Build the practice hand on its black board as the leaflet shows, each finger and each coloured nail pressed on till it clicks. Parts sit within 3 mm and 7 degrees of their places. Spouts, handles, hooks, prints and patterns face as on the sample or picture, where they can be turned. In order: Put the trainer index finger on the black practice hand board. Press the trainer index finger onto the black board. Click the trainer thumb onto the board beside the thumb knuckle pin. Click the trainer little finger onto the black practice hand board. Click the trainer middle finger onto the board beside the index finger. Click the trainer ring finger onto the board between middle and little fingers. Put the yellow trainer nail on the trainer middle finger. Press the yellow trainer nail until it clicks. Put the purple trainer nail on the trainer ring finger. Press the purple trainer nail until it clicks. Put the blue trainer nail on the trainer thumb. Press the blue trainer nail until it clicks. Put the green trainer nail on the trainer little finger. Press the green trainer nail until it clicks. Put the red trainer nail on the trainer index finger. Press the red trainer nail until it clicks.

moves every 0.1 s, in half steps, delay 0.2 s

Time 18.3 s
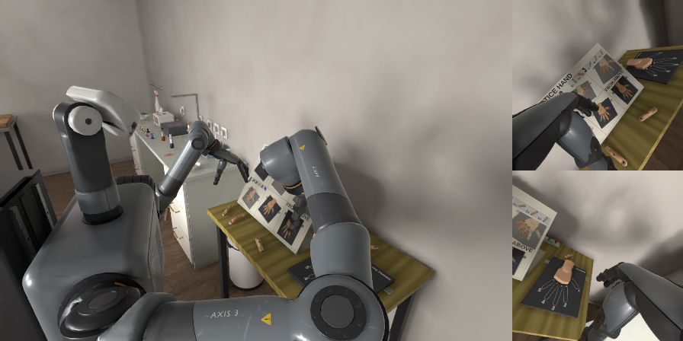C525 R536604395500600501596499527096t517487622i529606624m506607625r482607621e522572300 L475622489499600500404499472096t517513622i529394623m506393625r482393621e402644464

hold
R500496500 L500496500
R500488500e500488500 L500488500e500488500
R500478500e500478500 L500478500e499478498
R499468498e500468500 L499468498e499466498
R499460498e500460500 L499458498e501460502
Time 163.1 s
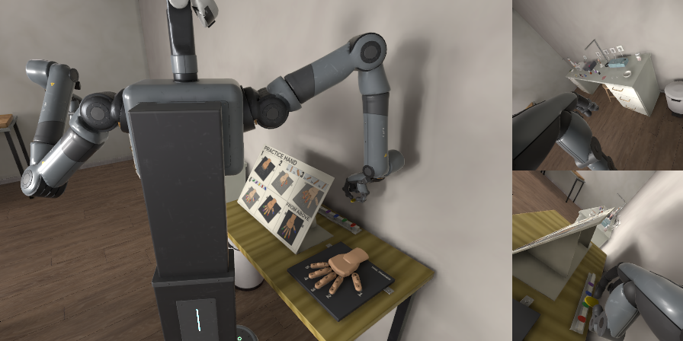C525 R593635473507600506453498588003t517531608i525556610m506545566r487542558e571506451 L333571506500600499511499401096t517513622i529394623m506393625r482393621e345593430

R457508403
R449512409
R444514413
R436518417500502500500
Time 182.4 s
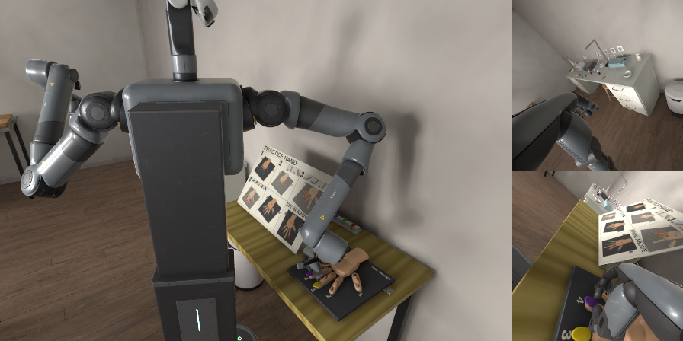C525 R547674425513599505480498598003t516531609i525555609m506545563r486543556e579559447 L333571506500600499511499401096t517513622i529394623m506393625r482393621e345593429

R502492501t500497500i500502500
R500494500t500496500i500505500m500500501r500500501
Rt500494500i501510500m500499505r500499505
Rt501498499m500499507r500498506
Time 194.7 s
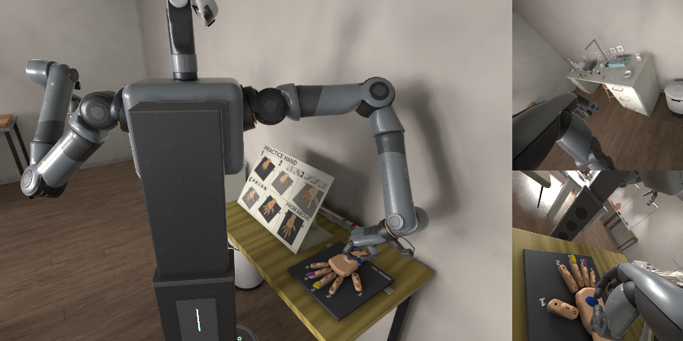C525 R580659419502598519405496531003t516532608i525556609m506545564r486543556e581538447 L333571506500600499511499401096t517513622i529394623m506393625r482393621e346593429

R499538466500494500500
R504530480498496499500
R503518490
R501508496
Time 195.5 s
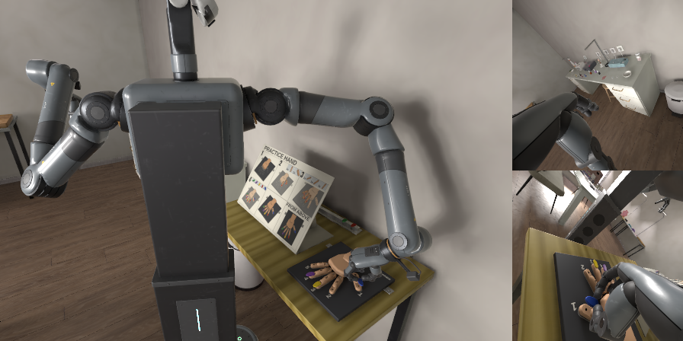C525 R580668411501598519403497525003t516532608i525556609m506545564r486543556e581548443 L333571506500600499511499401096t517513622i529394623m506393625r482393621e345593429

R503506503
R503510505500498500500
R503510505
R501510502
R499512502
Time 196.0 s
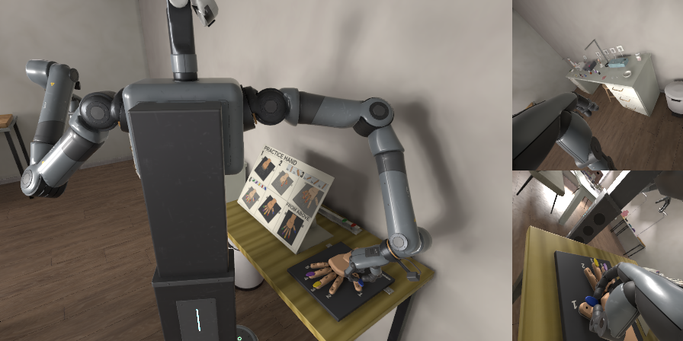C525 R580669412501598519403497525003t516532608i525556609m506545564r486543556e581549443 L333571506500600499511499401096t517513622i529394623m506393625r482393621e345593429

R500512500
R500510500
R500508500
R500508500
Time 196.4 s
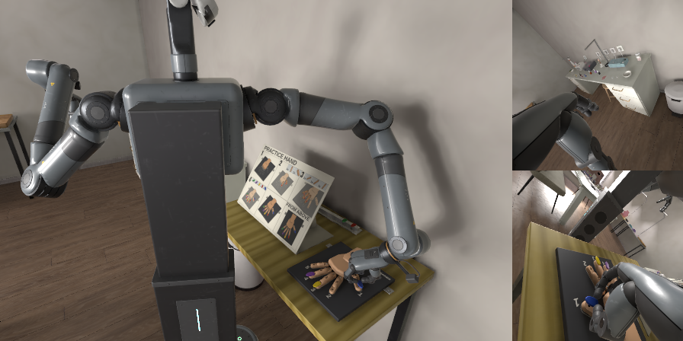C525 R580672412501598519403497524003t516532608i525556609m506545564r486543556e580552443 L333571506500600499511499401096t517513622i529394623m506393625r482393621e345593429

R500506500
R500506500
R500506500t505516492
R500504500
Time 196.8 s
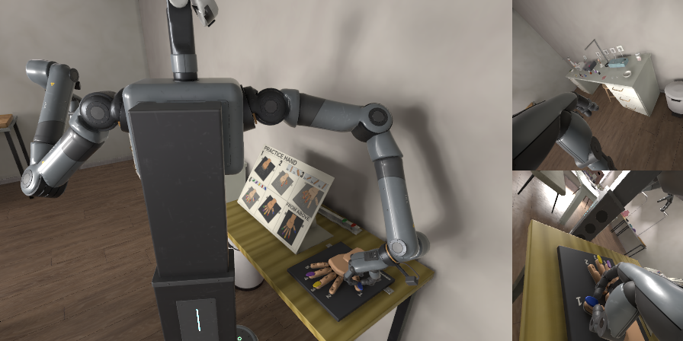C525 R580673412501598519403497525003t516532608i525556609m506545564r486543556e580553442 L333571506500600499511499401096t517513622i529394623m506393625r482393621e345593429

R500502500
hold
hold
Rt502512494i499489493
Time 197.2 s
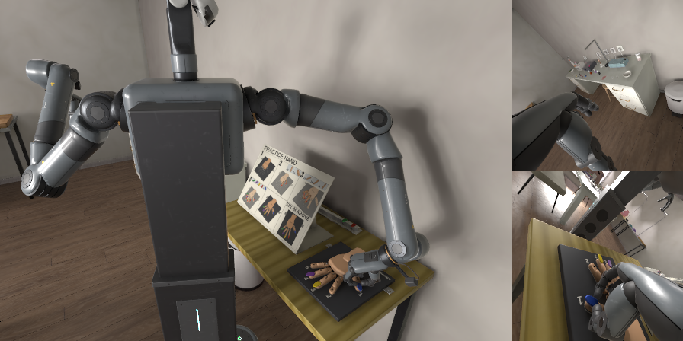C525 R580674413501598519403497525003t517531608i525556609m506545564r486543556e580554442 L333571506500600499511499401096t517513622i529394623m506393625r482393621e345593429

Rt501504498i500496498
Rt500499500i500501500
Rt500498500
Rt500497500i500503500
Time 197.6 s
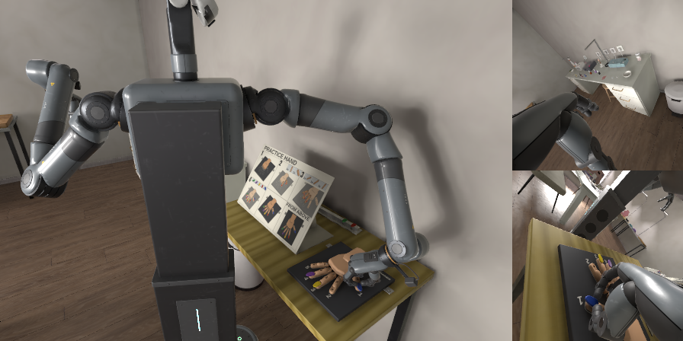C525 R580674413501598519403497525003t517531608i525556610m506545564r486543556e580554442 L333571506500600499511499401096t517513622i529394623m506393625r482393621e345593429

Rt500496500i500506500m500499502r500499502
Rt500494501i501509500m500499505r500498506
R500500500t501497500m500500506r500498507
Rt500499499m500500506r500498506
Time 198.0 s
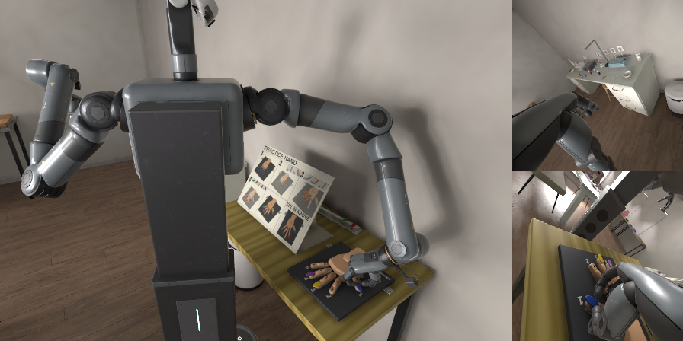C525 R580674412501598519403497525010t517527608i525562609m506544566r487542558e580554442 L333571506500600499511499401096t517513622i529394623m506393625r482393621e345593429

Rm500500506r500499505
hold
R500498500m500500503
R500494500
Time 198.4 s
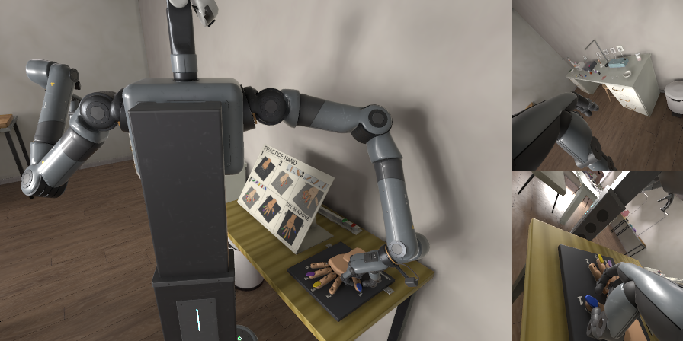C525 R580674412501598519403497525013t517526608i526566609m506544573r487540566e580554442 L333571506500600499511499401096t517513622i529394623m506393625r482393621e345593429

Rr500500501
hold
hold
R500496500
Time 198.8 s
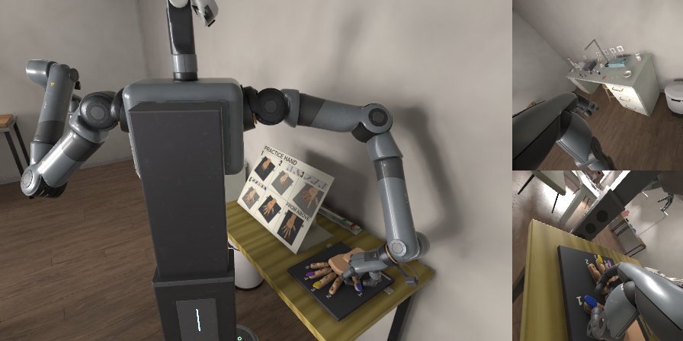C525 R580673412501598519403497525013t517526607i526566609m506544575r487540567e580553442 L333571506500600499511499401096t517513622i529394623m506393625r482393621e345593429

R498490499499500502500
R491490502493500510500
R484494504484498520500
R482498505481496524500
R482502503481498522500
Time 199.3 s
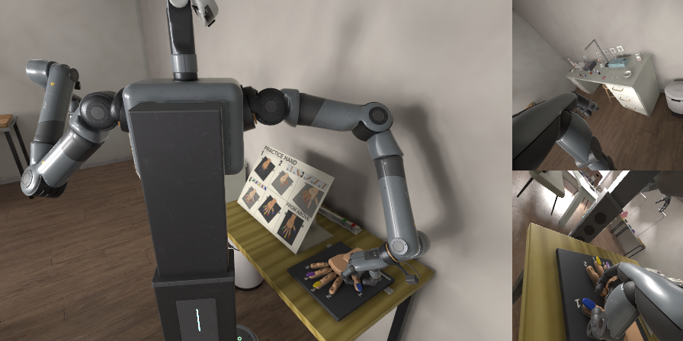C525 R579672412496599515403492525013t517526607i526566609m506544575r487540567e580552443 L333571506500600499511499401096t517513622i529394623m506393625r482393621e345593429

R489506503490500514500
R498506501
R500506500
R498508499
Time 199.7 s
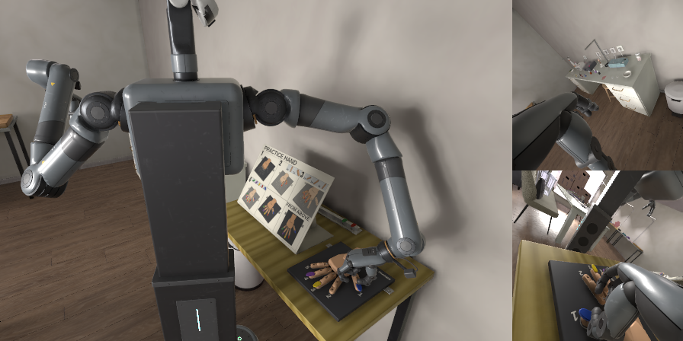C525 R576672413483598504405483524013t517526607i526566609m506544575r487540567e580555444 L333571506500600499511499401096t517513622i529394623m506393625r482393621e345593429

R500508500
R502508501
R500510500
R500512500t501499502
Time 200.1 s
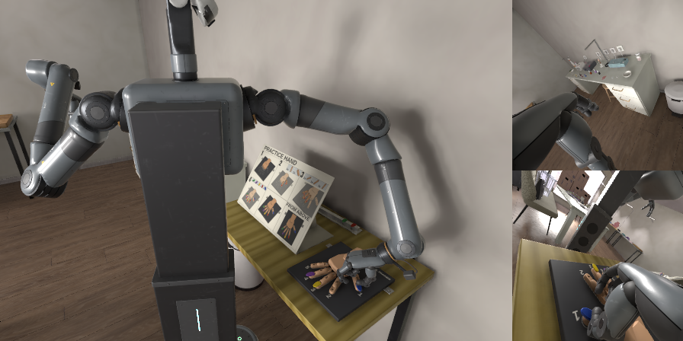C525 R576673413483599504405483525012t517527606i526566609m506544575r487540567e580556444 L333571506500600499511499401096t517513622i529394623m506393625r482393621e345593429

R500516500
R498520501
R496524501
R496526501t501495504
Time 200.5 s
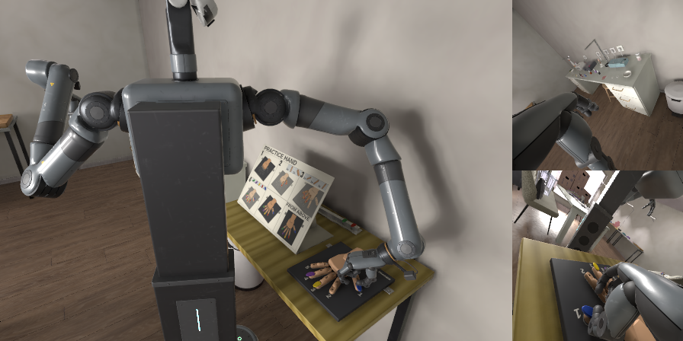C525 R576674413484599504404484525009t517530605i526566609m506544575r487540567e580557444 L333571506500600499511499401096t517513622i529394623m506393625r482393621e346593429

Rt501494505
R493524502t501493507
Rt501492507
Rt501491508
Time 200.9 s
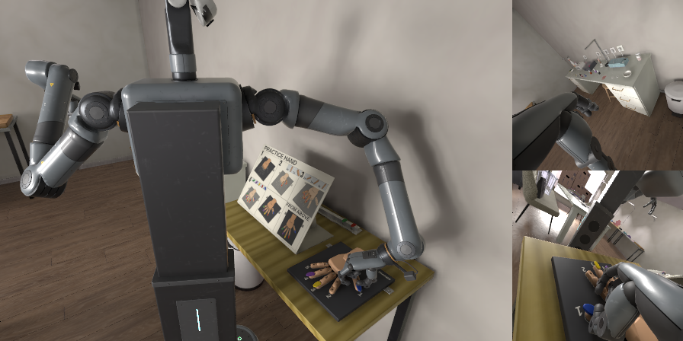C525 R577675413485599504404485525008t517531603i526566609m506544575r487540567e579557444 L332572506501600499511499401096t517513622i529394623m506393625r482393621e346593429

R494522500t501490508
R494514500t502490508
R493504502t502489509
R496486501t502489508
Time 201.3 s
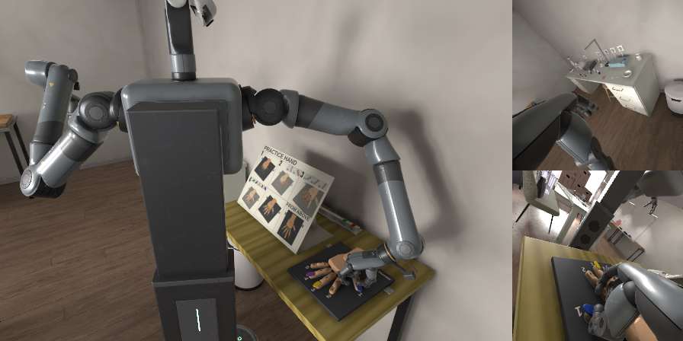C525 R576675413486599504404485525009t517530604i526566609m506544575r487540567e580557444 L332572506501600499511499401096t517513622i529394623m506393625r482393621e346593429

R498468501t501490507
R499456510501506502500t500495502
R500454523502512501500t499505496
R503458542502518499500t499507495
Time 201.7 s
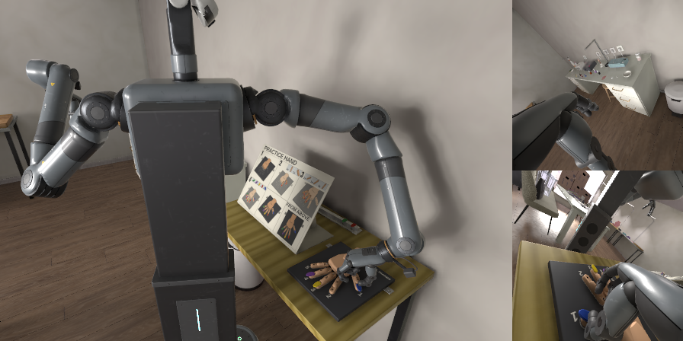C525 R576669413484599504405483525020t518519613i526566609m506544575r487540567e581550445 L334571506500600499511499401096t517513622i529394623m506393625r482393621e345593430

R507464562503520497500t499507495
R514474581504522495500
R519482593504524493500
R521488602504524493500
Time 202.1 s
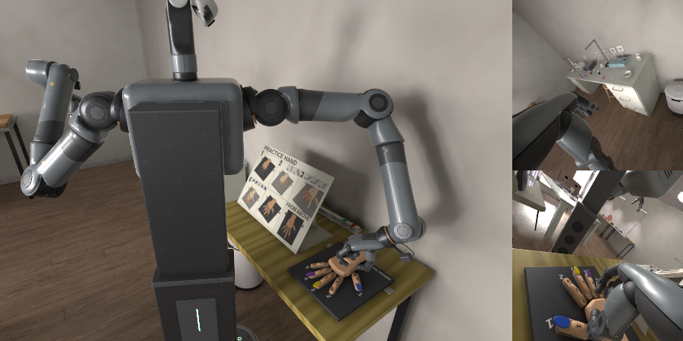C525 R577661424487599508408485537013t517525608i526566609m506544575r487540567e581540448 L333571506500600499511499401096t517513622i529394623m506393625r482393621e345593429

R521490602504522493500
R519492601504522493500
R521496602504522493500
R523498602504520493500
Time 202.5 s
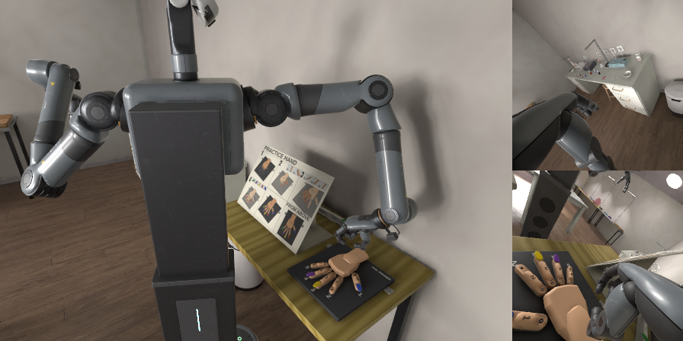C525 R582658446494599512416489552012t517526607i526566609m506544575r487540567e580532452 L333571506500600499511499401096t517513622i529394623m506393625r482393621e345593429

R523500602502520492500
R523502602502522492500
R523504600502522492500
R525508601502522492500
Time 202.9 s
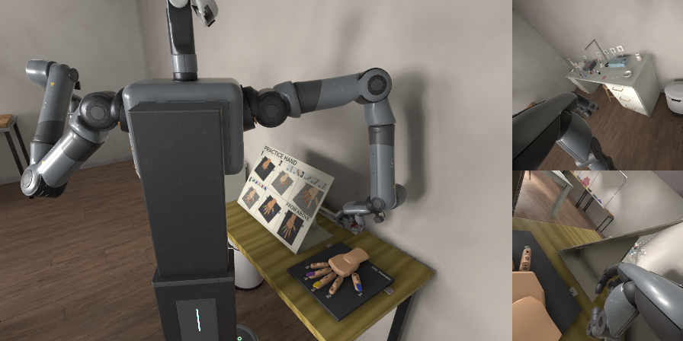C525 R587658468502599514425492565012t517526607i526566609m506544575r487540567e579528454 L333571506500600499511499401096t517513622i529394623m506393625r482393621e345593429

R526510599502524492500
R526516593500524494500
R526522582500524494500
R524528561502522494500e502530521
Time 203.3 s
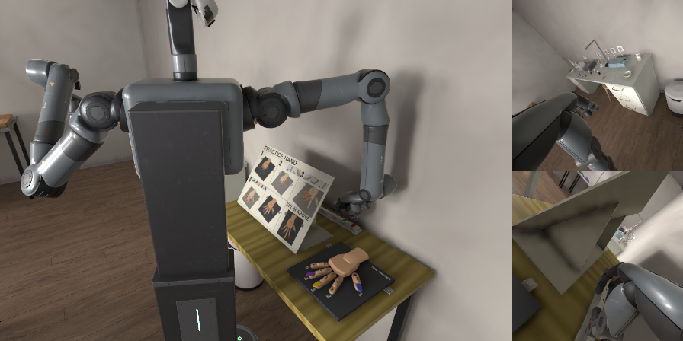C525 R592659490509599515437494578012t517526607i526566609m506544575r487540567e580530456 L333571506500600499511499401096t517513622i529394623m506393625r482393621e345593429

R520530539501520496500e501528519
R515526521501514496500
R509520505499508498500
R504510499
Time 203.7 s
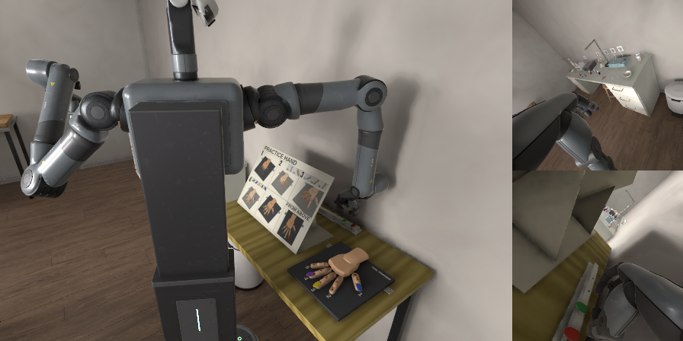C525 R597665503514598513450495587012t517526607i526566609m506544575r487540567e580537459 L333571506500600499511499401096t517513622i529394623m506393625r482393621e346593429

hold
hold
hold
R500502500
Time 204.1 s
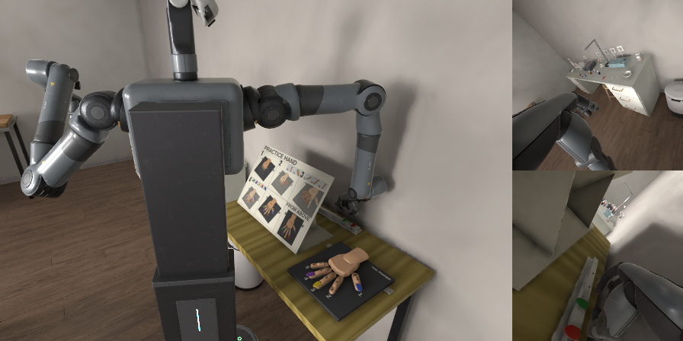C525 R598667503515598512452496588012t517526607i526566609m506544575r487540567e580538460 L333571506500600499511499401096t517513622i529394623m506393625r482393621e346593429

R498506499
R498510499502498501500
R498512499502496501500
R499512498500496500500
R499512498
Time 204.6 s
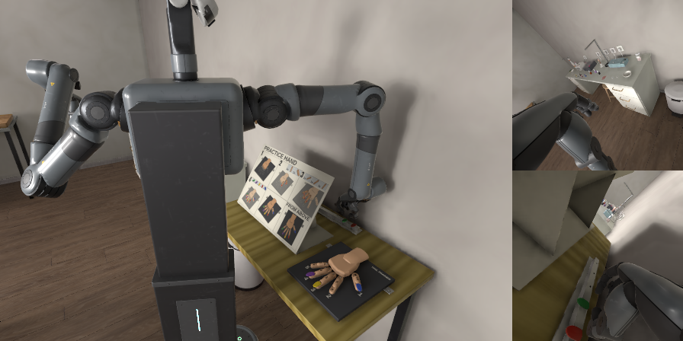C525 R598669503514598513451496587012t517526607i526566609m506544575r487540567e580540460 L333571506500600499511499401096t517513622i529394623m506393625r482393621e345593429

R498512499500498500500
R498510499
R500508500
R500508500
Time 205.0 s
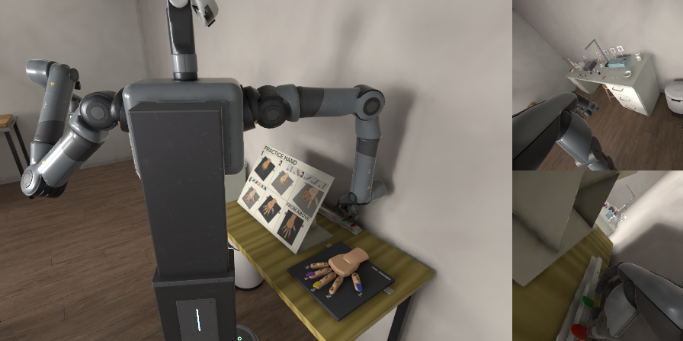C525 R598671502514598513449496586012t517526607i526566609m506544575r487540567e580542460 L333571506500600499511499401096t517513622i529394623m506393625r482393621e345593429

R500510500
R500510500
R500508500
R500508500
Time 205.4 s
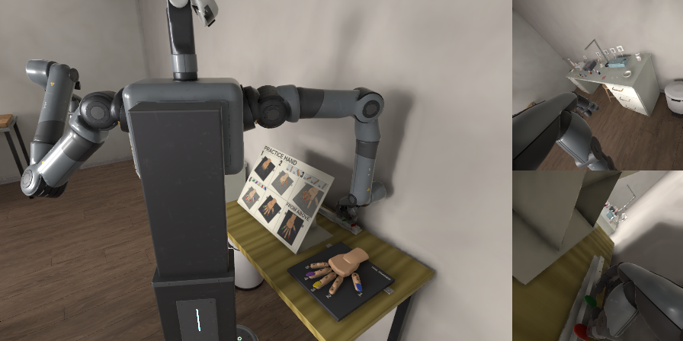C525 R598673502514598513449496586012t517526607i526566609m506544575r487540567e580544461 L333571506500600499511499401096t517513622i529394623m506393625r482393621e345593429

R500510500
R500500500i500501500
hold
Rt500499500
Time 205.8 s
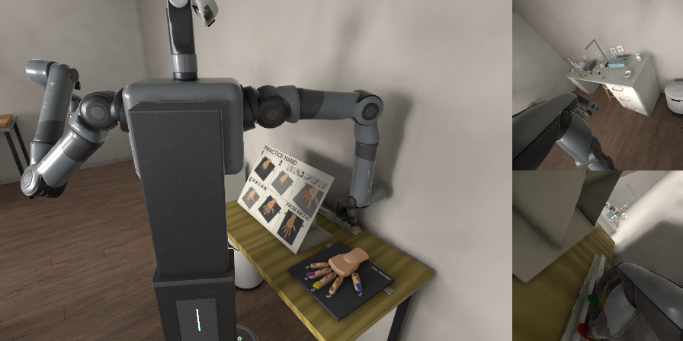C525 R598674502514598513449496586012t517527607i526566609m506544575r487540567e580545461 L333571506500600499511499401096t517513622i529394623m506393625r482393621e345593429

hold
hold
hold
Rt500501500i500499500
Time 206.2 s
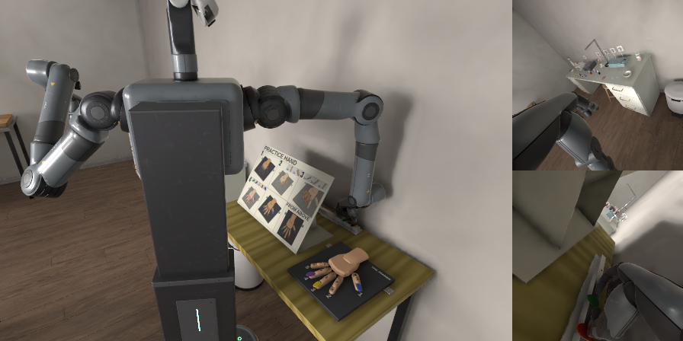C525 R598674502514598513449496586013t517526607i526567609m506544575r487540567e580545461 L333571506500600499511499401096t517513622i529394623m506393625r482393621e346593429

Rt500504500i499495500
hold
Rt500504500i499495500
Ri499495500
Ri499495500
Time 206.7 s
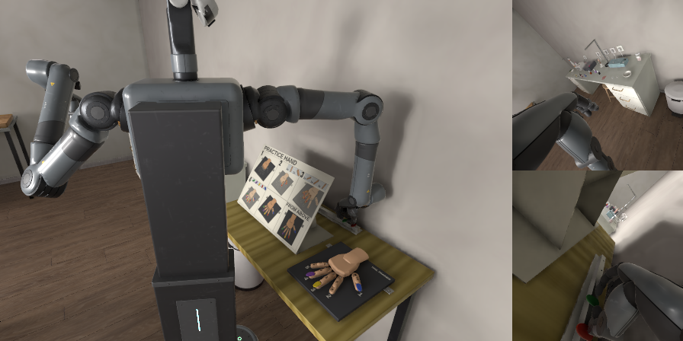C525 R598674502514598513449496586007t517530607i525562609m506544575r487540567e580545461 L333571506500600499511499401096t517513622i529394623m506393625r482393621e345593429

Rt500502500i499495500
Rt500502500i499495500
Rt500499500i500499499
Rt501503498i500497497m500500499r500500499
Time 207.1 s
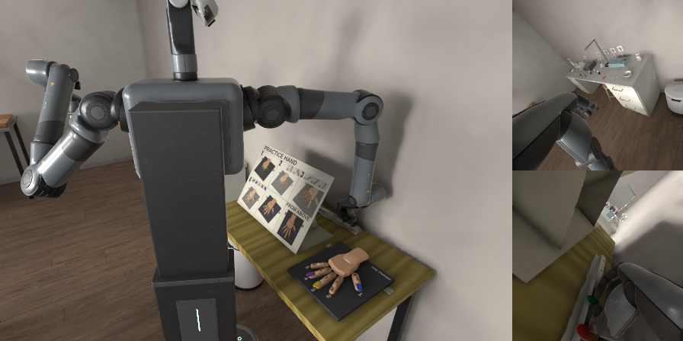C525 R598674502514598513449496586003t517531608i525557609m506544575r487540567e580545461 L333571506500600499511499401096t517513622i529394623m506393625r482393621e345593429

Rm500500498r500500498
R500494500t501505498i500496498m500500497r500500497
R500484500t501506499i500495499m500500497
R499472498t501506498i500494498m500500497r500500498
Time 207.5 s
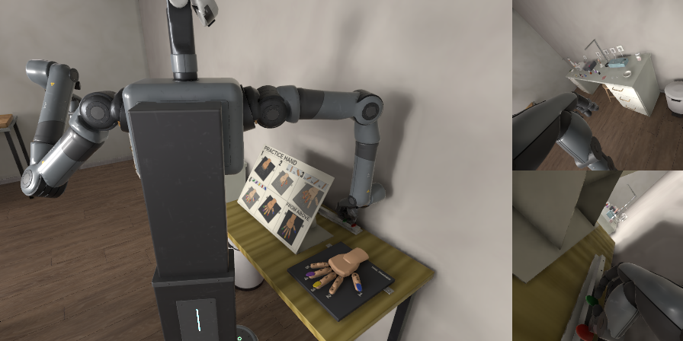C525 R598674502514598513449496586003t517531607i525556608m506544573r487540565e580544461 L333571506500600499511499401096t517513622i529394623m506393625r482393621e345593429

R496464493500504500500t501507497r500501498
R494456477500508500500t501508497i499492496m500500498r500501498
R491452460500512500500
R485452437500516500500t501509496i499491495m500500498r500501498
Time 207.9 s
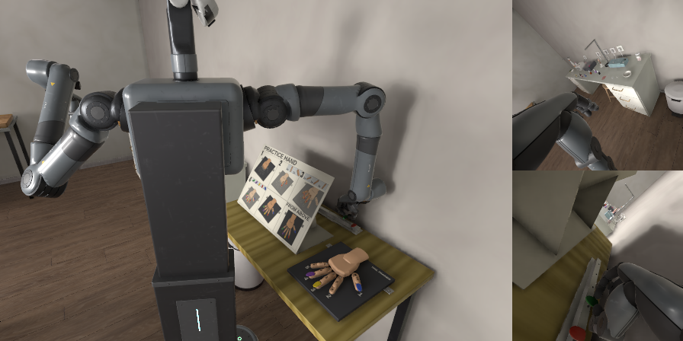C525 R597666500515598513452496588003t517531608i525556609m506544570r487541562e580536459 L333571506500600499511499401096t517513622i529394623m506393625r482393621e345593429

R479456419500516500500
R474466407500516500500t502511495m500500498r500501498
R471474404500518500500i499490494
R467482403500518500500
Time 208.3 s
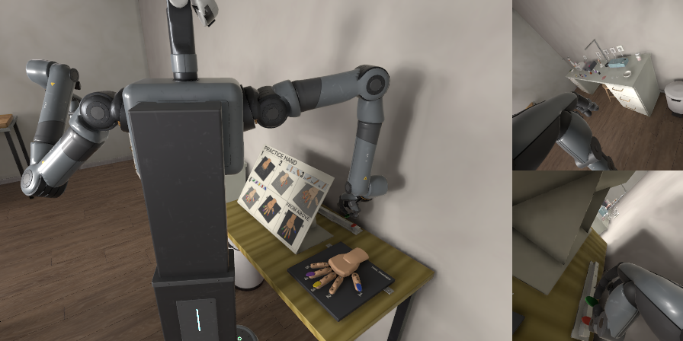C525 R593657484517598511463496593003t517531608i525556609m506544568r487542560e578524455 L333571506500600499511499401096t517513622i529394623m506393625r482393621e345593429

R465488405499516502500t502513494i499489493m500500499r500500499
R460494406499516502500
R456498406498518499500
R447504410498518499500t503515493i499487492m500500498r500500498
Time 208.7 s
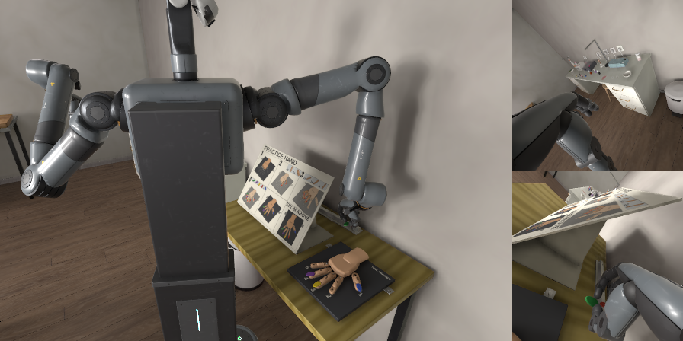C525 R585654462517598509475496597003t517531608i525556609m506544566r487542559e578522453 L333571506500600499511499401096t517513622i529394623m506393625r482393621e345593429

R441508417500518500500
R432514426500518500500
R425520435500520500500
R421526448499520502500
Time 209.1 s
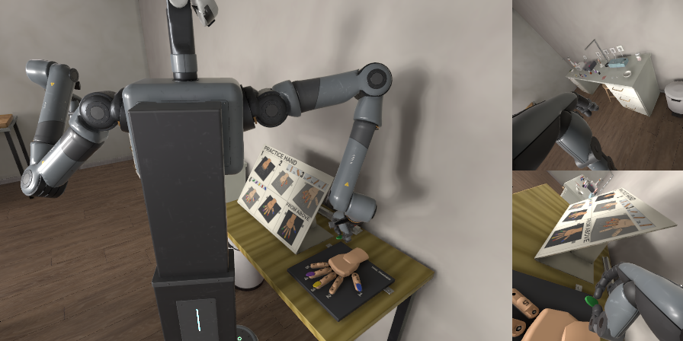C525 R572656444519598506489496599003t517531608i525556610m506544565r487542557e580529452 L333571506500600499511499401096t517513622i529394623m506393625r482393621e345593429

R421532465498518501500e505578497
R429534480498516499500t503516492i499486491m500501499r500501499
R442536492500512500500
R462530495500508500500
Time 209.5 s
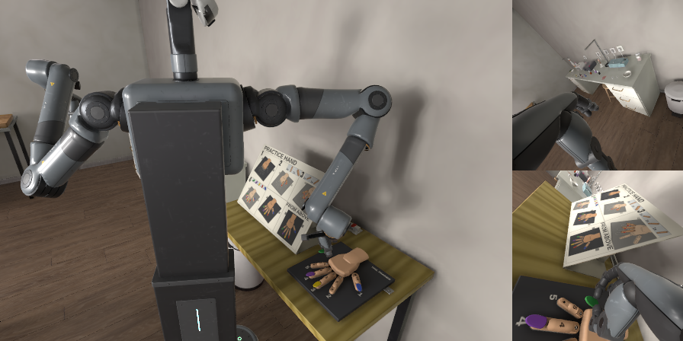C525 R555663435519598503503496600003t517531608i525556610m506544564r487542557e581545451 L333571506500600499511499401096t517513622i529394623m506393625r482393621e346593429

R480522498498506499500
R492514500
R498506501
R500500500
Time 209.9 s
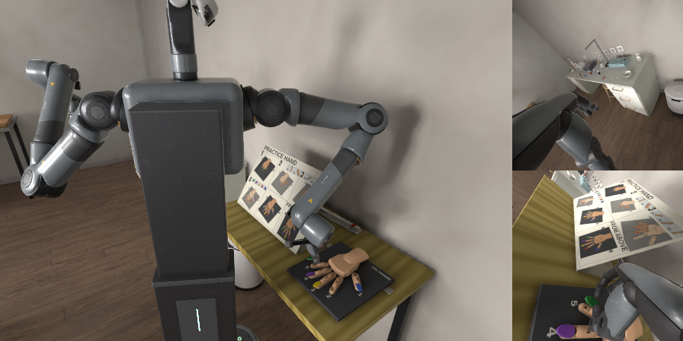C525 R550668435520598502508497600003t517531608i525556610m506545564r486543556e580553450 L333571506500600499511499401096t517513622i529394623m506393625r482393621e346593429

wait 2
R502502501
R506506502
R506508502502502501500
R506510502
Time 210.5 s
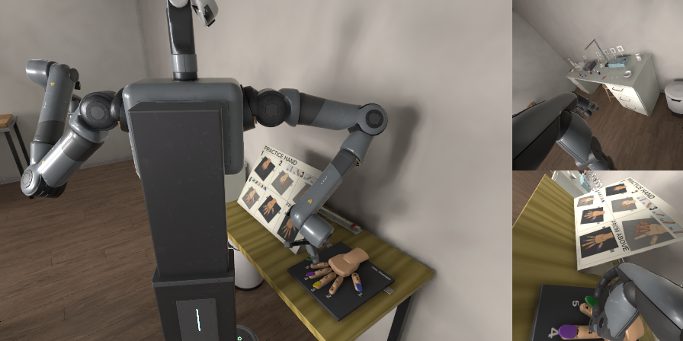C525 R550668435519598502508497600003t517531608i525556610m506545564r486543556e580554450 L333571506500600499511499401096t517513622i529394623m506393625r482393621e346593429

R504512501
R502512501
R502510501
R500510500
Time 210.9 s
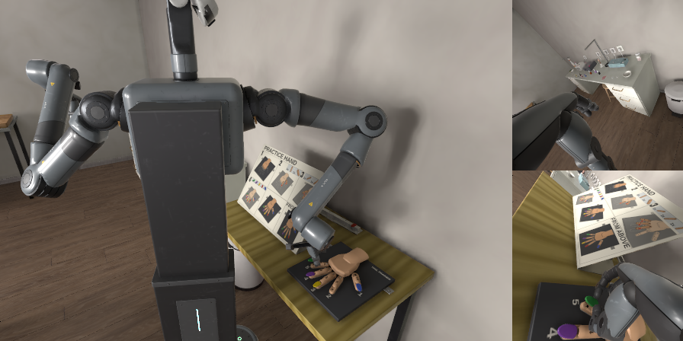C525 R551671435519598502508496600003t517531608i525556610m506545564r486543556e580556450 L333571506500600499511499401096t517513622i529394623m506393625r482393621e346593429

R500508500
R500508500
R500508500
R500508500
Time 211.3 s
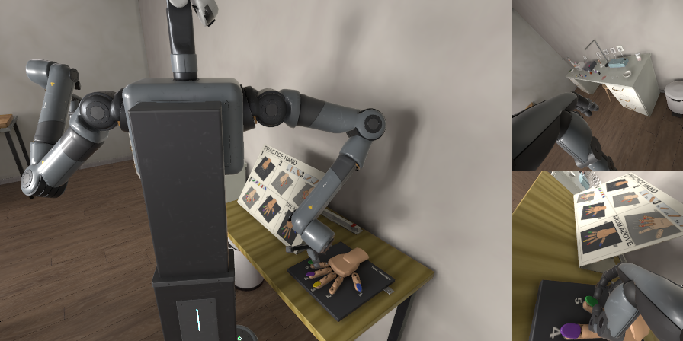C525 R551673435519598502508496600003t517531608i525556610m506545564r486543556e580557450 L333571506500600499511499401096t517513622i529394623m506393625r482393621e346593429

R500506500
R500504500
hold
hold
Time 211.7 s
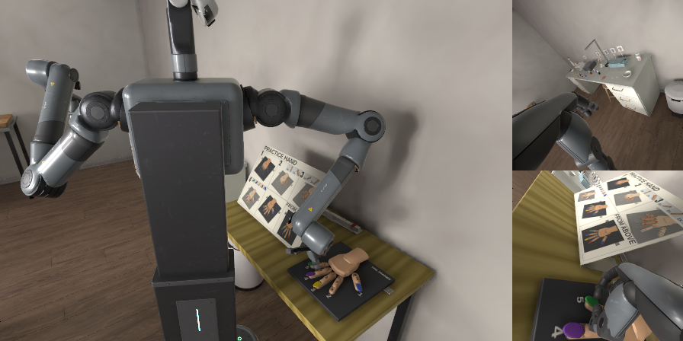C525 R551674435519598502508496600003t517531608i525556610m506545564r486543556e579558450 L333571506500600499511499401096t517513622i529394623m506393625r482393621e346593429

Rt503514493i499488493
Rt501507497i499494497
Rt500499500i500501500
hold
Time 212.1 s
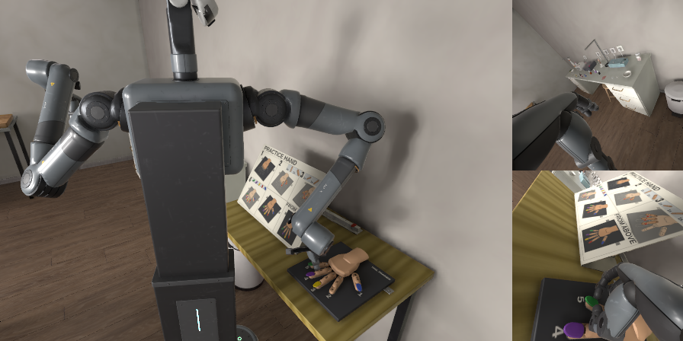C525 R551674435519598502508496600003t517531608i525556610m506545564r486543556e579558450 L333571506500600499511499401096t517513622i529394623m506393625r482393621e346593429

Rt500498500i500502500
Rt500497500i500504500m500500501
Rt500493501i501510500m500499505r500499505
Rt501496500i501508500m500498507r500497506
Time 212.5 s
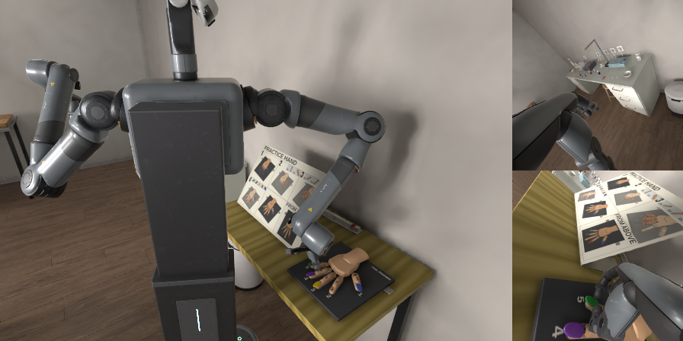C525 R551674435519598502508496600006t517530608i525558610m506545564r486543556e579558450 L333571506500600499511499401096t517513622i529394623m506393625r482393621e346593429

Rt500498499m500499508r500498507
Rt500501499m500500506r500499505
Ri500500499r500500504
R500498500m500500502r500500503
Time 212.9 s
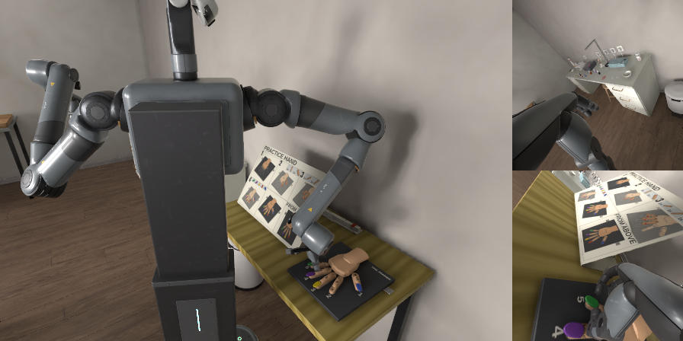C525 R551674435519598502508496600013t517526608i526566610m506544572r487540564e579558450 L333571506500600499511499401096t517513622i529394623m506393625r482393621e346593429

R500496500
R500496500m500500501
hold
hold
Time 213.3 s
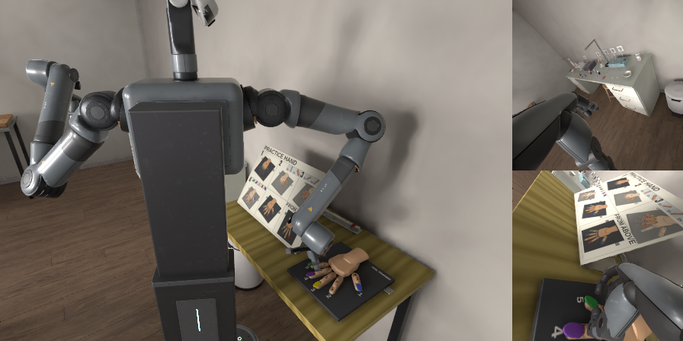C525 R551674435519598502508496600012t517526608i526566609m506544574r487540567e579558450 L333571506500600499511499401096t517513622i529394623m506393625r482393621e346593429

R500494500
R499488502501500502500
R502490509509500511500
R502494515517498519500
R501498517520498524500
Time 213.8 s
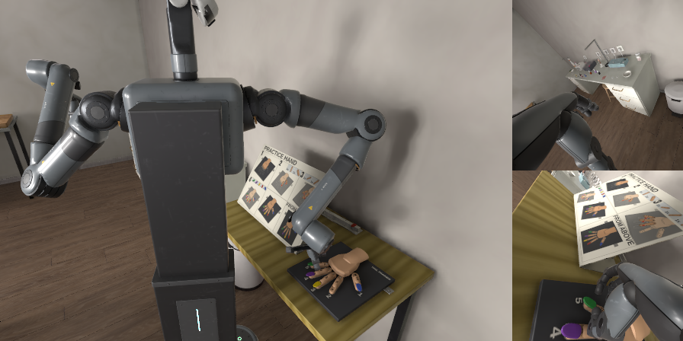C525 R551672436517598504509495599012t517527608i526566609m506544575r487540567e580556449 L333571506500600499511499401096t517513622i529394623m506393625r482393621e346593429

R502502515519498522500
R500504508511498513500
R499506504
R499506502
